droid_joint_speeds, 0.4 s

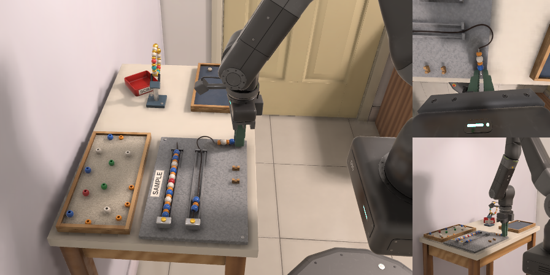R joints 11 43 109 0 27 -19, 419 -137 15, 0 0 -100, 13 -99 0, 9. Torso joints 484. Base. Camera 443 575 637, 6 -75 -66, -100 -7 0

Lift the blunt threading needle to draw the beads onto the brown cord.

[0.00, 0.01, -0.01, 0.00, 0.00, 0.00, 1.00, 0.000, 0.000, 0.000, 0.000]
